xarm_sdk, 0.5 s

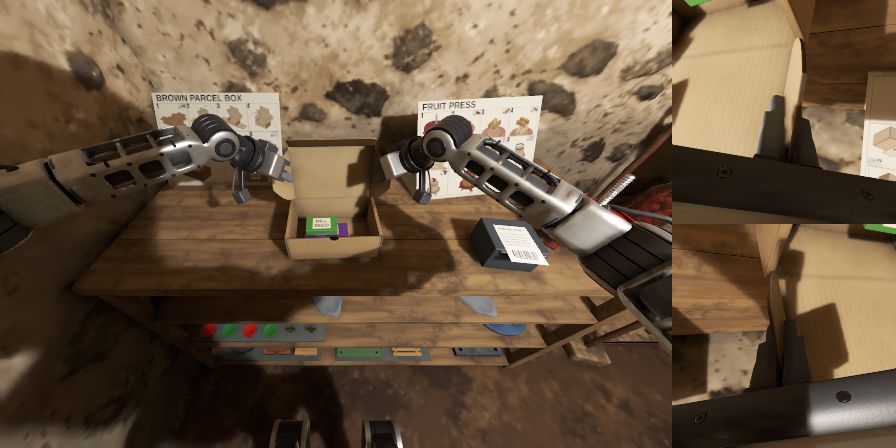R 610 -111 962, 57 37 -73, -51 86 4, 2. L 612 125 961, 56 -38 -73, 52 86 -5, 2. Base. Head 0 45. Camera 121 0 1282, 71 0 -71, 0 -100 0
right.set_servo_cartesian([609.6, -110.5, 961.7, 176.6, 42.6, -151.7])
right.set_gripper_position(18)
left.set_servo_cartesian([611.8, 124.5, 961.5, -176.1, 42.6, 151.6])
left.set_gripper_position(18)
base.move(0.0, 0.0, 0.0)
head.move(-0.1, 45.0)

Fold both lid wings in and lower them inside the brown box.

right.set_servo_cartesian([604.5, -104.3, 959.5, 179.1, 44.0, -171.1])
right.set_gripper_position(0)
left.set_servo_cartesian([604.4, 116.0, 959.0, -178.5, 43.4, 170.7])
left.set_gripper_position(0)
